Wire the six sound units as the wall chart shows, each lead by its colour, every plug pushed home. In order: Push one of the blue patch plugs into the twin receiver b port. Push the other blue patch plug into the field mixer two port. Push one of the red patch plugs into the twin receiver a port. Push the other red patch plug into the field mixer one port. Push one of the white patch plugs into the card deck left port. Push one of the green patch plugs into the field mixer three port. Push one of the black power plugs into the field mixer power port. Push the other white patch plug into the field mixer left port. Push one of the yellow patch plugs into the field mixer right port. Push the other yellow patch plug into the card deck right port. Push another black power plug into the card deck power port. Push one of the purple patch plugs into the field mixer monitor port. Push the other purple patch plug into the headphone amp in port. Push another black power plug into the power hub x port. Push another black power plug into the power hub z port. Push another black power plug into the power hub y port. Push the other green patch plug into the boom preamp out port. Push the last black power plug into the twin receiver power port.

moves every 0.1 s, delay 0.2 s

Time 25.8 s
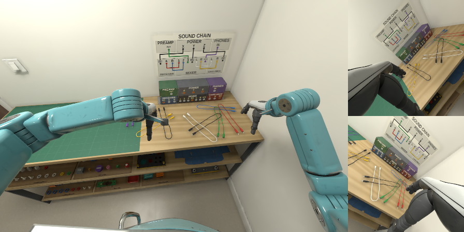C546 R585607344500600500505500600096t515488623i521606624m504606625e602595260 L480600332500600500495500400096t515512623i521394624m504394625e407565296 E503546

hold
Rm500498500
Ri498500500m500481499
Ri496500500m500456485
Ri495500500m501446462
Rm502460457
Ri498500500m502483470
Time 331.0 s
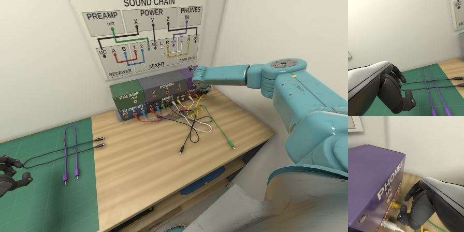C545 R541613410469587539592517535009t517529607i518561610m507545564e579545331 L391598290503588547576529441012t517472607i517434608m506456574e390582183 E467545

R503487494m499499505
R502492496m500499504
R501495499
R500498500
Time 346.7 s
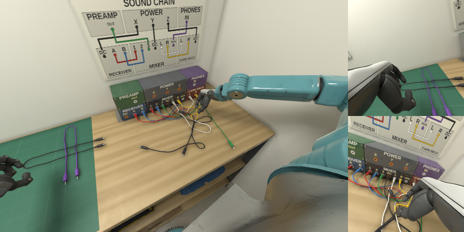C545 R532604366464593493484501599010t515529624i515564626m506544574e613542307 L391598290503588547576529441012t517472607i517434608m506456574e390582183 E467545

hold
hold
hold
Rt500498500i499502500
Rt500490502i499512502
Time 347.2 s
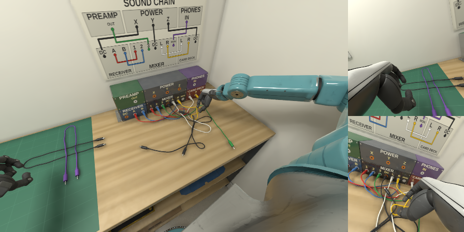C545 R534606369463593493484501599010t515529624i515564626m506544574e613542307 L391598290503588547576529441012t517472607i517434608m506456574e390582183 E467545

Rt500476502i499527501
Rt500466499i500534498
Rt500469496i501528496
hold
hold
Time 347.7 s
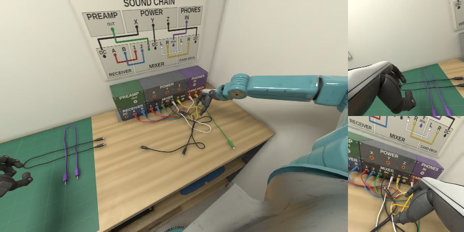C545 R534606369463593493484501599046t515507627i514590627m506544574e613542307 L391598290503588547576529441012t517472607i517434608m506456574e390582183 E467545

hold
hold
hold
hold
R499500501t500508502i500493502
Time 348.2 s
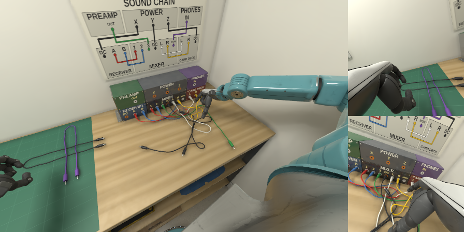C545 R534606369463593493484501599072t515488623i515606624m506544574e613542307 L391598290503588547576529441012t517472607i517434608m506456574e390582183 E467545

R497500501t500514502i500487502
R495500502500501501500t501516500i500484498
R494500503500502502500t500513494i500488494
R493500504500504503500t500511487i500490487
R492501504499506503500t501511484i501489485
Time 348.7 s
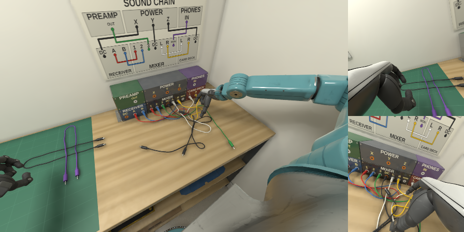C545 R533606370463593493484501599057t515498624i515595626m506544574e612542308 L391598290503588547576529441012t517472607i517434608m506456574e390582183 E467545

R491502504499507504500t501510488i501490489
R492502505500508505500t501512494i501490495
R492502504500508505500t501510498
R492503503500508505500t501509499i501495500
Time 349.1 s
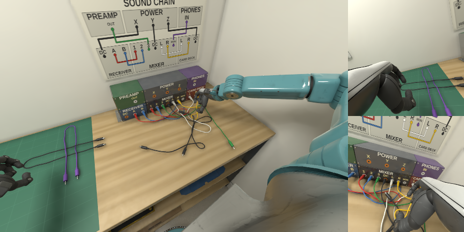C545 R530606371459591495491501600032t516514610i516578610m506544574e610542310 L391598290503588547576529441012t517472607i517434608m506456574e390582183 E467545

R493503503501509505500i501495500
R493504504501509505500t499495500i500499500e495499506
R493504504501508506500t500499499i501494498m500500498e493498507
R493505503501508506500t500501500i500498500m500499500
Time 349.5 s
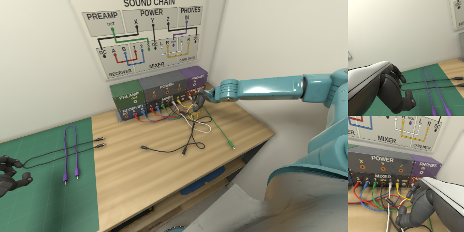C545 R526607374451587502505501600014t517527606i517569608m506544574e608542312 L391598290503588547576529441012t517472607i517434608m506456574e390582183 E467545

R493505503501508505500
R494506503501509505500t500501500i500499500m500500501
R494508503501508505500t501504498i501495498m500500498
R495509502501507504500t500501500i500501500m500501500
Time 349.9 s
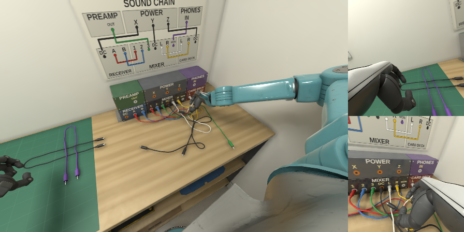C545 R523609376445583509517500599013t517527606i518565607m506543574e605542316 L391598290503588547576529441012t517472607i517434608m506456574e390582183 E467545

R496508502501505503500m500500501
R498506501
R499505500
R500504500
